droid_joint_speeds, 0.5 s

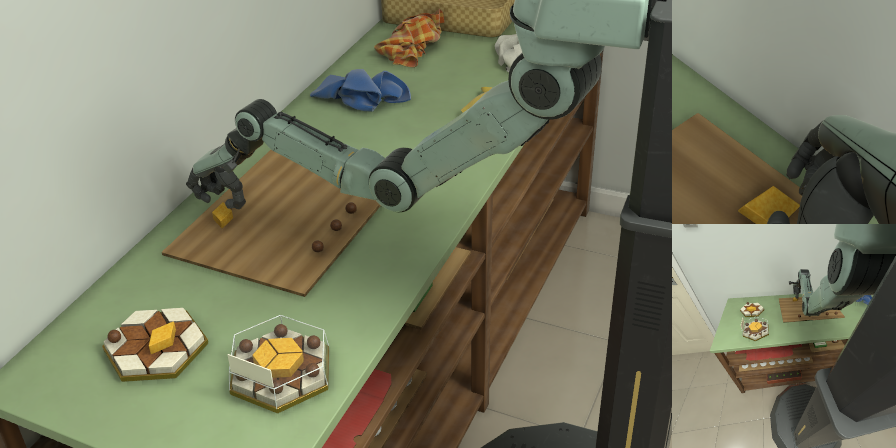R joints 8 40 64 3 -68 -5, 828 -81 829, 0 0 -100, 100 -6 0, 25, tips 22 25 128, 22 87 130, 8 52 90, -13 48 80. Torso joints 582. Base. Camera -228 1336 1996, 39 -72 -58, -90 -42 -8

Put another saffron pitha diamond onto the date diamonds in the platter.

[0.00, -0.02, -0.10, 0.00, 0.12, -0.01, 0.79, 0.000, 0.000, 0.000, 0.000, 0.000, 0.000, 0.000, 0.000, 0.000, 0.000, 0.000, 0.000, 0.000, 0.000, 0.000, 0.000]
